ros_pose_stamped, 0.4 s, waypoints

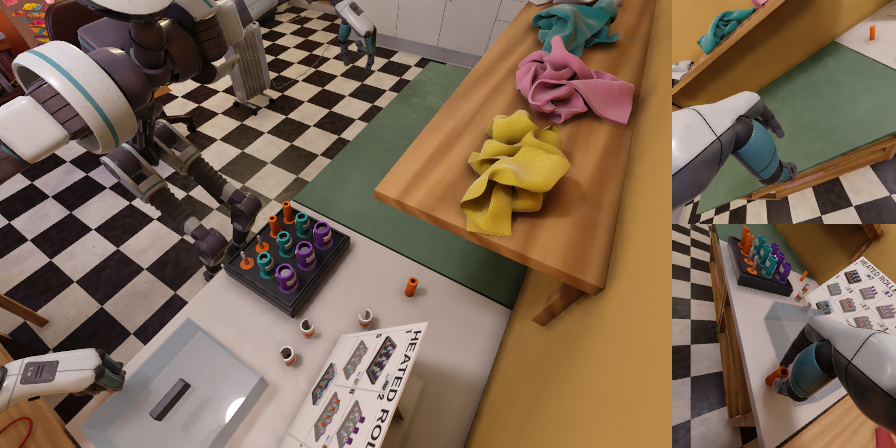R 485 -585 63, 1 -1 -100, 71 70 0, 8, tips 22 36 153, 24 76 155, 9 54 93. L 490 446 240, 0 0 -100, -100 0 0, 34, tips 21 -21 153, 21 -95 155, 9 -54 93. Base. Camera 960 -480 722, -33 53 -78, 87 50 -3
right_pose: {position: {x: 0.4847, y: -0.5846, z: 0.0628}, orientation: {x: 0.385, y: 0.923, z: -0.001, w: 0.004}}
right_gripper: {position: 0.0085}
right_thumb: {thumb_x: 0.0216, thumb_y: 0.0362, thumb_z: 0.1530}
right_index: {index_x: 0.0238, index_y: 0.0759, index_z: 0.1553}
right_middle: {middle_x: 0.0090, middle_y: 0.0543, middle_z: 0.0926}
left_pose: {position: {x: 0.4899, y: 0.4464, z: 0.2398}, orientation: {x: 0.706, y: -0.708, z: -0.003, w: 0.000}}
left_gripper: {position: 0.0336}
left_thumb: {thumb_x: 0.0213, thumb_y: -0.0205, thumb_z: 0.1529}
left_index: {index_x: 0.0213, index_y: -0.0949, index_z: 0.1548}
left_middle: {middle_x: 0.0086, middle_y: -0.0542, middle_z: 0.0925}
base: {forward: 0.0000, left: 0.0000, turn_left: 0.000}

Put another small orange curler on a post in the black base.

right_pose: {position: {x: 0.4840, y: -0.5836, z: 0.0642}, orientation: {x: 0.385, y: 0.923, z: -0.001, w: 0.004}}
right_gripper: {position: 0.0000}
right_thumb: {thumb_x: 0.0224, thumb_y: 0.0475, thumb_z: 0.1503}
right_index: {index_x: 0.0257, index_y: 0.0630, index_z: 0.1513}
right_middle: {middle_x: 0.0090, middle_y: 0.0533, middle_z: 0.0887}
left_pose: {position: {x: 0.4898, y: 0.4466, z: 0.2398}, orientation: {x: 0.706, y: -0.708, z: -0.003, w: 0.000}}
left_gripper: {position: 0.0335}
left_thumb: {thumb_x: 0.0214, thumb_y: -0.0201, thumb_z: 0.1529}
left_index: {index_x: 0.0214, index_y: -0.0957, index_z: 0.1548}
left_middle: {middle_x: 0.0086, middle_y: -0.0545, middle_z: 0.0923}
base: {forward: 0.0000, left: -0.0001, turn_left: 0.000}
